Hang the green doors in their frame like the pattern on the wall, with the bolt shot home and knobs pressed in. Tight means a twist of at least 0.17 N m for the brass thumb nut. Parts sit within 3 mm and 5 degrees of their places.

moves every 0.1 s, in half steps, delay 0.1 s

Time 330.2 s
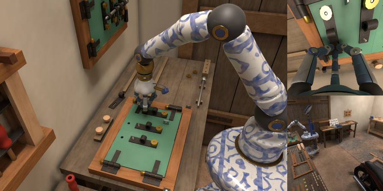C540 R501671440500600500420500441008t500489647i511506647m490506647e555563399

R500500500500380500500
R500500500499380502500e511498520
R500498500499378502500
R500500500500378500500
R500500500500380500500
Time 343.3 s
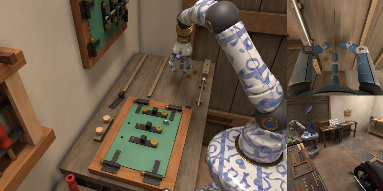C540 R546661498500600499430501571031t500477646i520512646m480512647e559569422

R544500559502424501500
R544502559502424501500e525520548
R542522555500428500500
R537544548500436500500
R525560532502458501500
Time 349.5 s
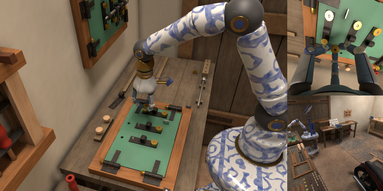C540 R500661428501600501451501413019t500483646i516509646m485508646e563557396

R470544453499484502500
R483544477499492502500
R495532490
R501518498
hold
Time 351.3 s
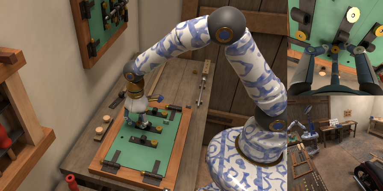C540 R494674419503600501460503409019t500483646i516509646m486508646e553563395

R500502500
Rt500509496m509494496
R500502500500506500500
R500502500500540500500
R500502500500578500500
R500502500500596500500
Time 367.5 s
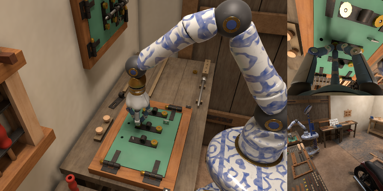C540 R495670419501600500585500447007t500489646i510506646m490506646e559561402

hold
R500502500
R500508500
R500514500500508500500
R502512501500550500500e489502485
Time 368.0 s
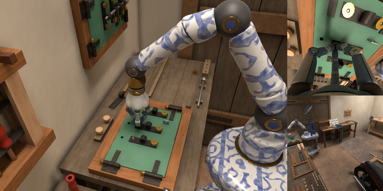C540 R494671419500600500586500448007t500489646i510506646m490506646e558561402

R502510501500594500500
R500510500500618500500
R500510500501622498500
R500510500501624498500t500500501i499501501m499500501
R500510500501624498500
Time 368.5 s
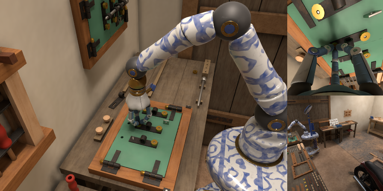C540 R494671419500600500524500403007t500489646i510505646m491506646e556561397

R502510501501624498500i499502502m499501502
R500510500501622498500m499501502e486508467
R500510500501622498500e485508466
R500510500501622498500t500500499i500503501e485508468
R500512503501624498500e487510470
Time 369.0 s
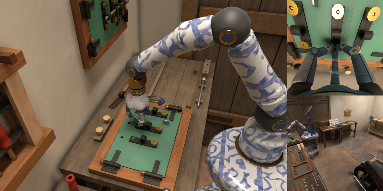C540 R494671419500600500417500444006t500488647i510504647m490505646e553562388

R502512501503624500500e485512468
R500510500501622498500m498502502e485512468
R500510500500622500500i500504501e482514469
R500510500500624500500
R500510500501624498500
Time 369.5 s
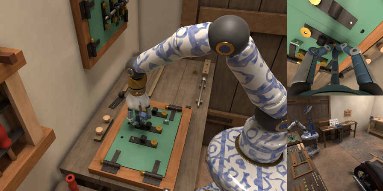C540 R494671419500600500408500540006t500488646i510504646m491505646e551564382

R499510502501624498500i500505501m497502501
R499510502500624500500i500505502m497502502
R499510502500622500500m496502502e480524462
R500510503500622500500e479528458
R502510501501624498500
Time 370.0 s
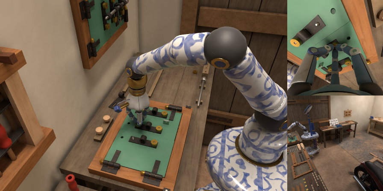C540 R494671419500600500496500600006t500488647i509505646m491505646e548568373

R502510501501624498500t500501500
R500510500500622500500i502506502m497503502
R500510500502622501500
R502510501501624498500i503506502
R502508501501616498500m497502502e479538466
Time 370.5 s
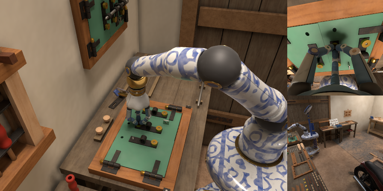C540 R494671419500600500588500548006t500489647i508505646m490506646e543575364

R502502501500574500500e487524475
R500494500502520501500i504505502
R500494500500456500500
R500496500500406500500i501498500m499500500
R499498502500384500500i499496499m502499499
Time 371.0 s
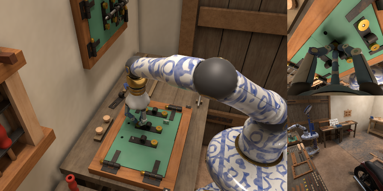C540 R494671419500600500600500509011t500489647i511511648m488508648e542578360

R500498500500380500500i498496499m502498499
R500498500498378499500i498497499e517474533
R500500500498378499500m501499499
R500500500500380500500
R500500500499380502500
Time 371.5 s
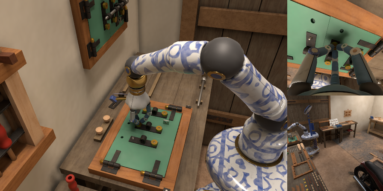C540 R494671419501600500527499596007t500489647i510506647m490506647e547569371

R501500498497380500500
R500500500498378499500e511486530
R500500500500378500500
R500500500500380500500
R502498501498380499500
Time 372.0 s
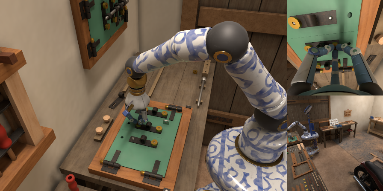C540 R494671419500600500425500567007t500489647i510506647m490506647e551564380

R500498500498378499500
R500500500498378499500
R500500500500380500500e509494523
R500500500499380502500
R500500497498380499500
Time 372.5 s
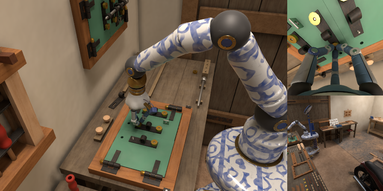C540 R494670419500600501404500473007t500489647i510506647m490506647e554562387

R500500500498378499500
R500500500500378500500
R500500500499380502500
R500500500498380499500e506498521
R500500500498380499500
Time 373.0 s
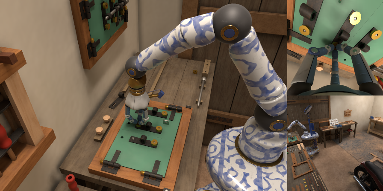C540 R494671419500600500493500400007t500489647i510506647m490506647e556561395

R501500498500380500500
R502500501499378502500
R500500500499386502500
R500500500500428500500
R501498498500474500500
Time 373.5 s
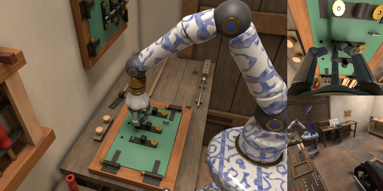C540 R494671419500600500579500439007t500489647i510506647m490506647e558561401

hold
hold
R500508500
R500516500500508500500
R499512502500550500500e488506484
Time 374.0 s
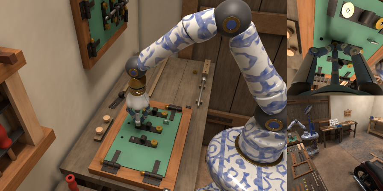C540 R495671419500600500586500448007t500489647i510506647m490506647e558561401

R499512502500594500500
R498510499500618500500
R499510502501624498500
R499510502501624498500i501501501m500499501
R499510502501622498500
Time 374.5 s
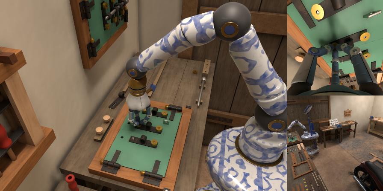C540 R495672419500600500524500403007t500488647i510505646m490506646e556561396

R500510500500622500500
R502510501501624498500i500502501m499499501e486506467
R502510501501624498500e483508464
R500510500501624498500m498499501
R502510501501624498500
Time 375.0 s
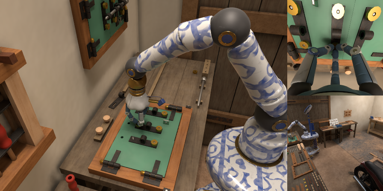C540 R494672419500600500423500436007t500488647i510505646m491506646e554562389

R502510501501624498500i500503501
R502510501501622498500
R502510501501622498500e483516464
R500510500501624498500e480518462
R500510500501624498500m497499501e482518463
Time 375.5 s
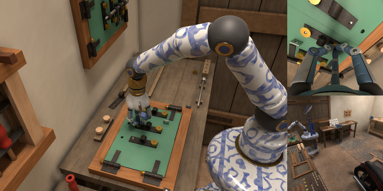C540 R494672419500600500408500540007t500488647i510505646m491506646e551564381

R502510501500622500500t500501499i500504502m497499502e482520463
R502510501500624500500e482522463
R500510500501624498500
R500510500501622498500
R500510500500622500500i501505502
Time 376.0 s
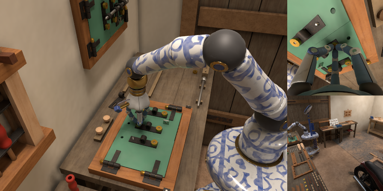C540 R494672419500600500496500600006t500488647i510504646m491505647e547569372

R500510500500624500500t500502499
R500510500501624498500t500501500e477536459
R500510500503624500500i502506501e477540459
R499510502502624501500t500499501m497500502e479538463
R499510502502614501500e481536470
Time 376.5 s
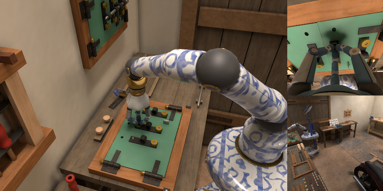C540 R495672419501600500588499548005t500489646i509506647m490505647e543576362

R497502500500572500500e490522481
R497494500500522500500i501498500m497500501
R497494500500458500500i500496500
R500496500500406500500m499500500
R500500500500384500500i499498499m502500499
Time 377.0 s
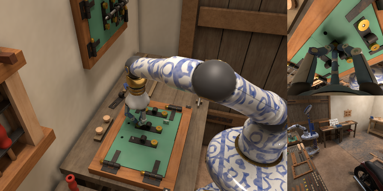C540 R494671419501600500600499509009t500489647i511508647m488505648e541579360

R500500500499380502500e516468530
R500500500499378502500
R500500500500378500500
R500500500500380500500
R500498500498380499500
